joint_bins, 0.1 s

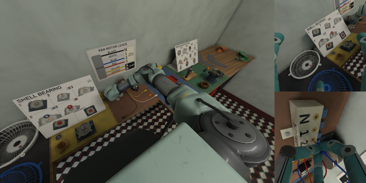R joints 78 21 -116 83 56 -82 138, 656 -182 65, 64 -29 -71, 64 -31 70, 2, tips 0 -8 141, 10 1 143, -10 0 143. L joints -31 45 79 110 -89 101 -152, 283 510 375, 80 -54 -25, -50 -84 21, 142, tips 0 82 147, 71 -41 147, -71 -41 147. Torso joints 442. Base. Head -33 48. Camera 91 -41 675, 57 -37 -74, -54 -84 0

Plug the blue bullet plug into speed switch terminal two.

128 128 128 127 127 129 127 7 128 128 128 128 128 128 128 128 128 128 128 128 128 128 128 128 255 128 128 128 128 128 128 128 128 128 128 128 128 128 128 128
